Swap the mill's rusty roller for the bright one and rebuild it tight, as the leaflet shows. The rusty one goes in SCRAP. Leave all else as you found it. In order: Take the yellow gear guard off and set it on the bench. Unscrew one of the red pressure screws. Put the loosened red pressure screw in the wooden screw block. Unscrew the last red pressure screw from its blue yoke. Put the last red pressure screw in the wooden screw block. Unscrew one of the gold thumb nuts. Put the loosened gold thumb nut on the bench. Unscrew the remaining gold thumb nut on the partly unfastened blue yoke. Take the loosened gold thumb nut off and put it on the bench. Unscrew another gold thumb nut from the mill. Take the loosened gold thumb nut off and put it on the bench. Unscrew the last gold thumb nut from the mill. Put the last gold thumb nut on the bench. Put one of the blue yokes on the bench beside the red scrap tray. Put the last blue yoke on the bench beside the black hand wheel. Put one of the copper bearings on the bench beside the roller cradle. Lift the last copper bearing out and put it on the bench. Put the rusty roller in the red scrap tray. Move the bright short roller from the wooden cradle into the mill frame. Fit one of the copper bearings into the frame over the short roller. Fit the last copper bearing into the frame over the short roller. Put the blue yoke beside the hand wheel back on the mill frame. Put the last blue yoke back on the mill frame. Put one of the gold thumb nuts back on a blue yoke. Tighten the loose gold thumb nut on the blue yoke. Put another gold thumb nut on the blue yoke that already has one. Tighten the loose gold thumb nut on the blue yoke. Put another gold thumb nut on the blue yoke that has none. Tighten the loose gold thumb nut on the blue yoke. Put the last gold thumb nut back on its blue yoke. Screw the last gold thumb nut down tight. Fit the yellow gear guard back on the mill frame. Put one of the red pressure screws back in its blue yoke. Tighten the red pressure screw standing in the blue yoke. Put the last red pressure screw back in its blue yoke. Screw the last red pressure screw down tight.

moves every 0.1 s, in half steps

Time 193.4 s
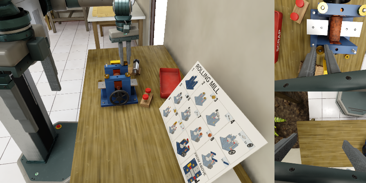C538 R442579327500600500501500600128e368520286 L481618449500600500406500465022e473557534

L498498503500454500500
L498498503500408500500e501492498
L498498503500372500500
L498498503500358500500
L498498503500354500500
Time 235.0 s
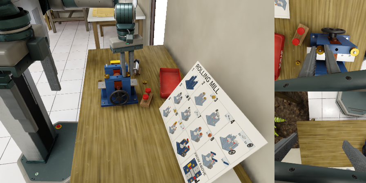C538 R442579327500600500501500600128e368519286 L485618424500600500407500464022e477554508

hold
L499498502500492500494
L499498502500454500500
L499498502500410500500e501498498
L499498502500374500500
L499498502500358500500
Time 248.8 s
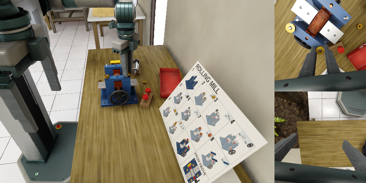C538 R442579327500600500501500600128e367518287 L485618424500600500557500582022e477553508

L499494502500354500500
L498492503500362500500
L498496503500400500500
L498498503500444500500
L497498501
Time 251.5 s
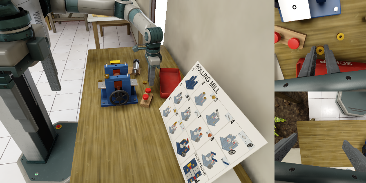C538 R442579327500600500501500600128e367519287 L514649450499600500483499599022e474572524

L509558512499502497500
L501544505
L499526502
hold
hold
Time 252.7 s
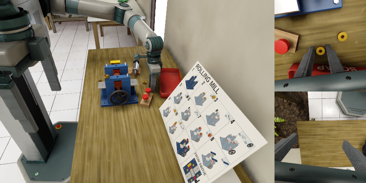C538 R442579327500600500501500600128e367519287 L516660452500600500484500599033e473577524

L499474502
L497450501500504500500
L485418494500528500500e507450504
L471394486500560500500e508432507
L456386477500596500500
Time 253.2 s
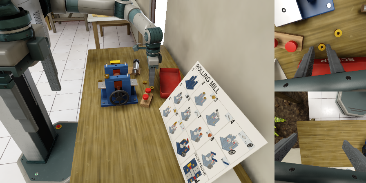C538 R442579327500600500501500600128e367519287 L515650451500600500497500600033e474571525

L443392472500622500500
L437404469502636501500
L436412468500642500500e505446487
L435420465501644503500
L435424465501644503500
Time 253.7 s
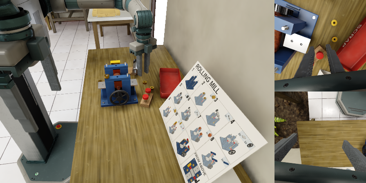C538 R442579327500600500501500600128e367519287 L502628443500600500584500554033e475558525

L433430464501644503500
L435434465500644500500
L434438467500644500500e502468476
L434442467500644500500e502464473
L432446466500644500500
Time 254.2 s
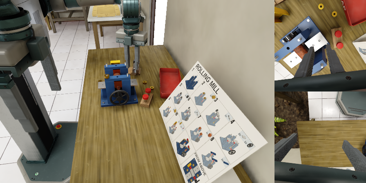C538 R442579327500600500501500600128e367519287 L490617437501600500594500466033e476551521

L433450464499644502500
L435452465499644502500
L435456465500644500500
L434462467500644500500e502486457
L435468465500644500500e502490457
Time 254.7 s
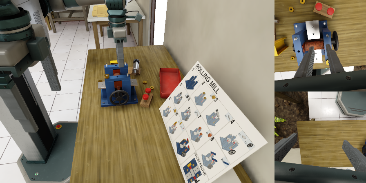C538 R442579327500600500501500600128e367519287 L476607428500600500511500401033e476547514

L435478465500644500500e502496457
L437490466500644500500e502506457
L438514467500638500500
L443536472500626500500
L456554480500592500500
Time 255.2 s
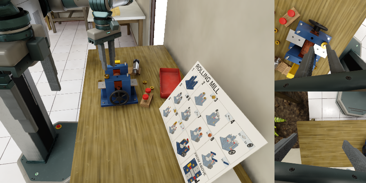C538 R442579327500600500501500600128e367519287 L464607422501600500429500429033e476549505

L474562490499554502500
L489558496
L495550501
L496530502
L498516503
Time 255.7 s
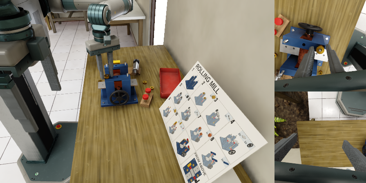C538 R442579327500600500501500600128e367519287 L461619420500600500415500448033e477557504

hold
hold
hold
L499498502500500500479
hold
hold
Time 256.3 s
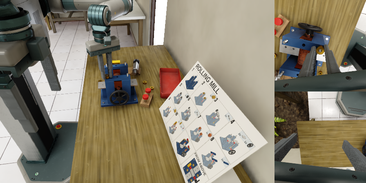C538 R442579327500600500501500600128e367519287 L461619420499600500415499448022e477557504

hold
L499498502501496498500
L499496502501480498500
L499496502501454498500
L499496502501416498500
L499496502500384500500
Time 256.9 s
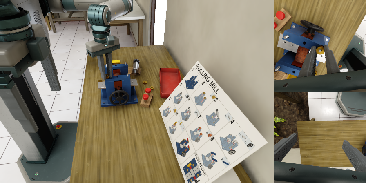C538 R442579327500600500501500600128e367519287 L461619420500600500427500431022e477557503

L499496502500364500500e501492498
L499496502500356500500
L499496502500354500500
L499496502500354500500
L499496502500354500500
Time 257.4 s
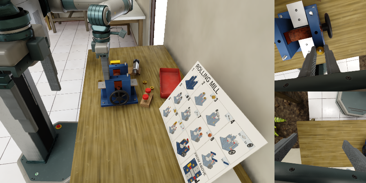C538 R442579327500600500501500600128e367519287 L461619420500600500507500400022e477557504

L499496502500354500500
L499496502500354500500
L499496502500354500500e499494497
L499496502500352500500
L499496502500352500500
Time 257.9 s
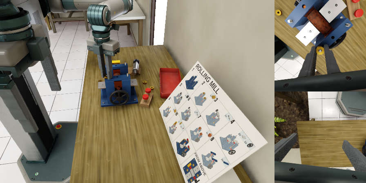C538 R442579327500600500501500600128e367519287 L461619420500600500593500464022e477556504

L499496502500352500500
L499496502500354500500
L499496502500354500500e500494496
L499496502500354500500
L499496502500352500500
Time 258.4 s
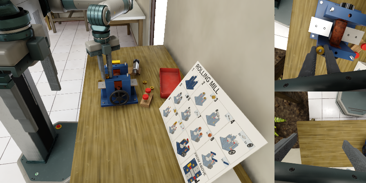C538 R442579327500600500501500600128e367518287 L461619420500600500584500554022e477555503

L499496502500352500505e500494500
L499496502500352500500
L499496502500354500500
L499496502500354500500
L499496502500354500500e500494500
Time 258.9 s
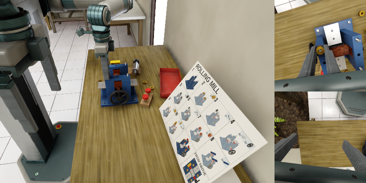C538 R442579327500600500501500600128e367519287 L461619420500600500486500599022e477554503

L499496502500352500500
L499496502500360500500
L499496502500398500500
hold
hold
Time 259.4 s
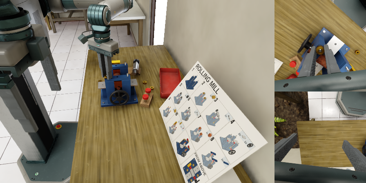C538 R442579327500600500501500600128e367519287 L461619420500600500417500556022e477553503

hold
hold
hold
L499496502500546500510
L499496502500592500509
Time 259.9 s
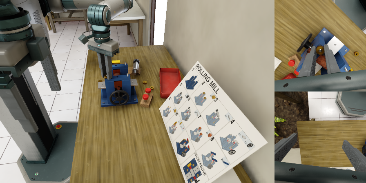C538 R442579327500600500501500600128e367519287 L461619420500600500418500557022e477554503

L499496502500630500500e501500503
L496498502500642500500
L496498502500644500500
L496500502500646500500
L497500501500646500500
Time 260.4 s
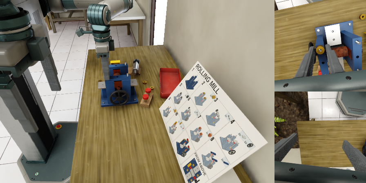C538 R442579327500600500501500600128e367519287 L461619420500600500499500600031e477554503

L497498501500646500500
L499498502500646500500
L498498503500646500500
L498500503500646500500e500502500
L498498503500646500500
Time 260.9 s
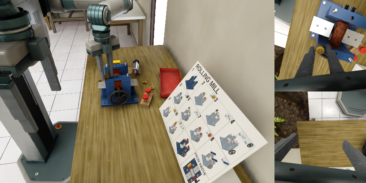C538 R442579327500600500501500600128e367519287 L461619420500600500585500552031e477555503

L499498502500646500500
L497498501500646500500
L497498501500646500500
L496498502500646500500
L498498503498644499500
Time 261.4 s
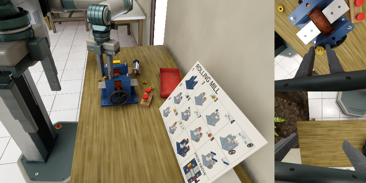C538 R442579327500600500501500600128e367519287 L461619420500600500593500463031e477556503

L498498503498644499500
L499498502498646499500e499496502
L499498502500646500500
L499498502500646500500
L497498501500646500500
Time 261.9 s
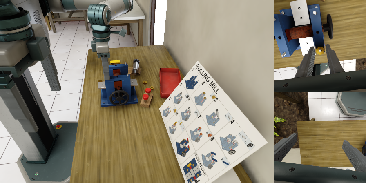C538 R442579327500600500501500600128e367519287 L461619420500600500506500400031e477556503

L497498501500646500500
L497498501500646500500
L498498503498646499500
L498498503498640499500
L498498503500616500500
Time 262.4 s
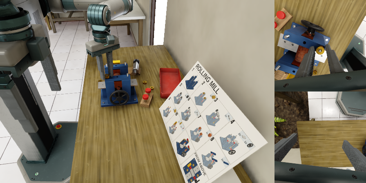C538 R442579327500600500501500600128e367519287 L461619420500600500424500435031e477557503

L499498502500584500500
L497498501500550500500
hold
hold
L498498503500502500487
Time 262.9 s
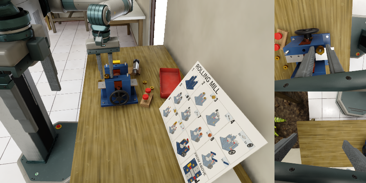C538 R442579327500600500501500600128e367519287 L461619420500600500402500479031e477557503

hold
hold
hold
L499498502500492500494
L499498502500452500500
L499498502500408500500e501494498
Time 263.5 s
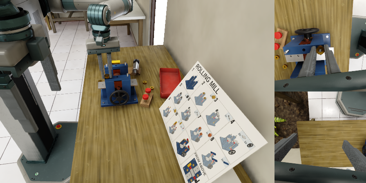C538 R442579327500600500501500600128e367519287 L461619420500600500404500473022e477557503

L499498502500372500500
L499498502500358500500
L499498502500354500500
L499498502500352500500
L499498502500352500500
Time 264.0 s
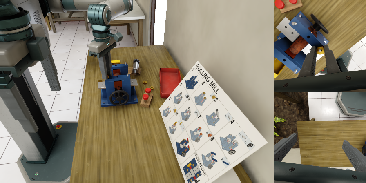C538 R442579327500600500501500600128e367519287 L461619420500600500466500406022e477557503

L499498502500352500500
L497498501501352498500e500496496
L497498501501352498500
L497498501500352500500
L497498501500352500500e500492500
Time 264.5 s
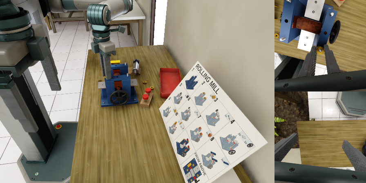C538 R442579327500600500501500600128e367519287 L461618420500600500556500417022e477556503

L497498501500352500500
L497498501500352500500
L499498502500352500500
L499498502500352500500
L499498502500352500500
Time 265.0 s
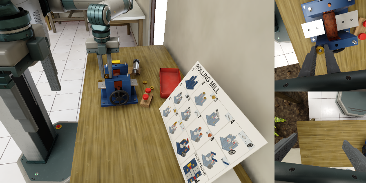C538 R442579327500600500501500600128e367519287 L461618420500600500598500517022e477555503

L499498502500352500500
L499498502500352500500e500496500
L499498502500352500500
L499498502500352500500
L499498502500350500500
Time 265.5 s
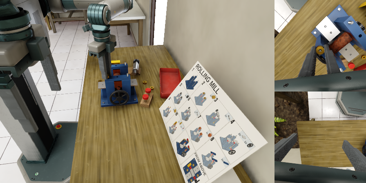C538 R442579327500600500501500600128e367519287 L461618420500600500535500594022e477554503

L499498502500350500500e500492500
L499498502500352500500
L499498502500352500500
L499498502500360500500
L499498502500398500500
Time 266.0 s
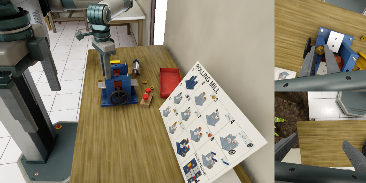C538 R442579327500600500501500600128e367519287 L461618420500600500437500577022e477553504

L499498502500444500500
hold
L499498502500494500500
hold
hold
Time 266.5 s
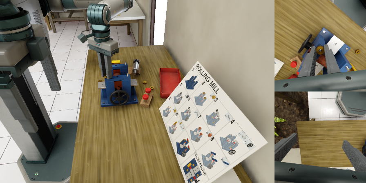C538 R442579327500600500501500600128e367519287 L461618420500600500419500559022e477553504

hold
L499498502500546500510
L499498502500592500509
L499500502500630500500
L496500502500642500500
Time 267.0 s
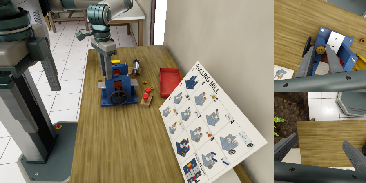C538 R442579327500600500501500600128e367519287 L462618420500600500447500585031e477554504

L496498502500644500500e500500500
L496498502500646500500
L498498503500646500500
L499498502500646500500
L499498502500646500500
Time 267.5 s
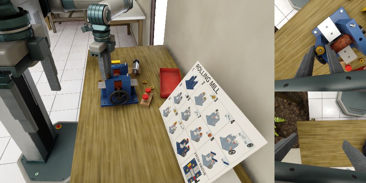C538 R442579327500600500501500600128e367519287 L461618420500600500536500593031e477554504

L499498502500646500500
L496498502500646500500e500504496
L496498502500646500500
L496498502498646499500
L498500503498646499500
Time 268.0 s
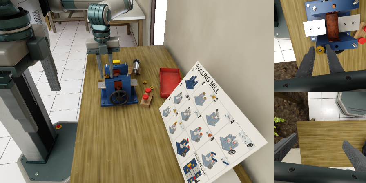C538 R442579327500600500501500600128e367519287 L461618420499600500600501507031e477555503

L499500502498646499500
L499498502500646500500
L499498502500644500500
L497498501500644500500e501500498
L497498501498646499500
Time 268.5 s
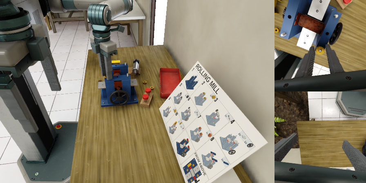C538 R442579327500600500501500600128e367519287 L461618420499600500558501418031e477557503

L499498502498646499500
L498498503498646499500
L498498503500646500500
L498498503500646500500
L497498501500646500500
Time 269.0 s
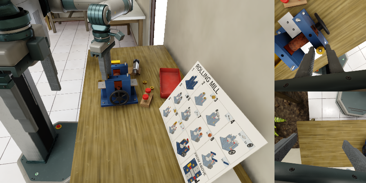C538 R442579327500600500501500600128e367519287 L461618420500600500469500405031e477557503

L497498501498646499500e501498498
L497498501498640499500
L498498503500616500500
L498498503500584500500
L499498502500550500500
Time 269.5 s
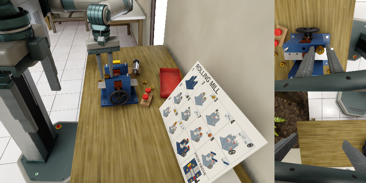C538 R442579327500600500501500600128e367519287 L461618420500600500405500470031e477557503

hold
hold
L499498502500500500487
hold
L498498503
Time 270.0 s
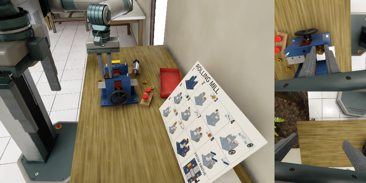C538 R442579327500600500501500600128e367519287 L461618420500600500401500485022e477557503

hold
L498498503500492500494
L498498503500454500500
L498498503500410500500
L498498503500374500500
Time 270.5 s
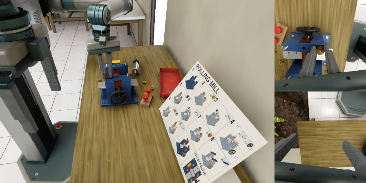C538 R442579327500600500501500600128e367519287 L461618420500600500406500465022e477557503

L498498503500358500500
L498498503500354500500
L498498503500352500500e500494496
L496498502500352500500
L496498502500352500500
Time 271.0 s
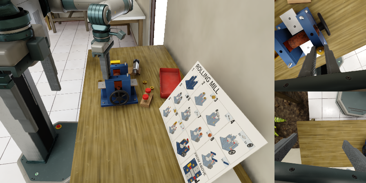C538 R442579327500600500501500600128e367519287 L461618420500600500480500402022e477557504

L496498502500352500500
L497498501500352500500
L497498501500352500500
L497498501500352500500e500494496
L497498501500352500500
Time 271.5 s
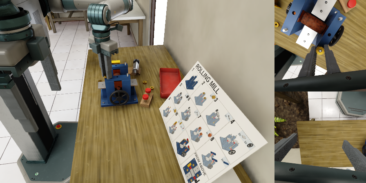C538 R442579327500600500501500600128e367519287 L461618420500600500581500442022e477556504

L497498501500352500500
L497498501500352500500
L497498501500352500500e499494497
L497498501500352500500
L499498502500352500500
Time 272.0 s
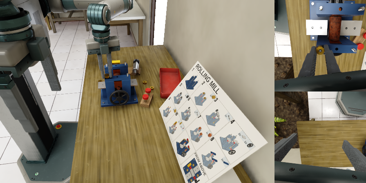C538 R442579327500600500501500600128e367519287 L461618420500600500591500541022e477555503

L499498502500352500500
L499498502500352500500
L499498502500352500500
L499498502500352500500
L499498502500352500500
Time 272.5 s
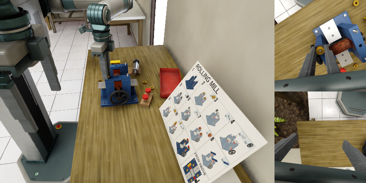C538 R442579327500600500501500600128e367519287 L461618420500600500510500599022e477554503

L499498502500352500500e500488500
L499498502500350500500
L499498502500358500500
L499498502500398500500
L499498502500444500500
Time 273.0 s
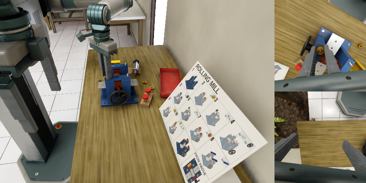C538 R441579327500600500501500600128e367519287 L461618420500600500427500568022e477552503

hold
hold
hold
hold
L499498502500546500510
L499498502500590500509
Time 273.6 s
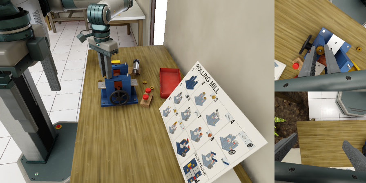C538 R442579327500600500501500600128e367519287 L461618420500600500426500567032e477552503

L498498503500628500500
L496498502500642500500
L496498502500646500500
L497498501500646500500
L499498502500646500500
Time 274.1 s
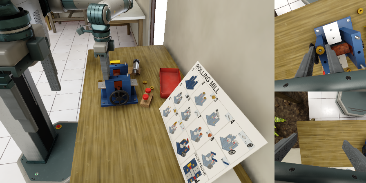C538 R442579327500600500501500600128e367519287 L461618420500600500513500599031e477554503

L499498502500646500500e500500500
L498498503500646500500
L498498503500646500500
L496498502500644500500
L497498501500644500500
